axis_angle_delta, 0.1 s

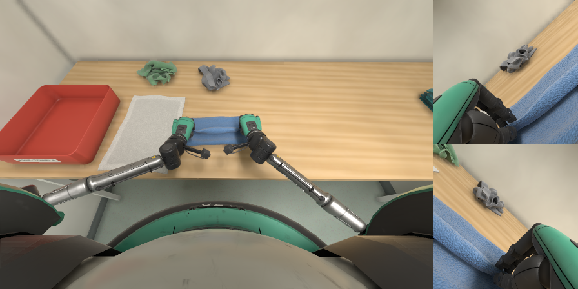R 471 -110 840, 46 0 -89, 88 14 46, 2, tips 15 35 126, 21 50 126, 3 53 128, -13 48 121, -28 49 109. L 456 110 842, 48 0 -88, -87 13 -47, 2, tips 15 -37 125, 22 -54 127, 4 -55 127, -12 -47 122, -28 -49 109. Base. Head 0 57. Camera 93 0 1355, 49 0 -87, 0 -100 0

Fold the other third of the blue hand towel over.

right position: -0.2 0.0 -0.1; gripper: 0.0; thumb: 0.1 1.7 -0.5; index: 0.0 -0.9 -0.3; middle: 0.1 -0.6 -0.3; ring: 0.0 0.0 0.0; little: 0.0 0.0 0.0
left position: -0.2 0.0 0.0; gripper: 0.0; thumb: 0.2 -1.7 -0.5; index: -0.2 1.2 -0.4; middle: 0.0 0.7 -0.3; ring: 0.0 0.1 0.0; little: 0.0 -0.1 0.0
base: 0.0 0.0 0.0
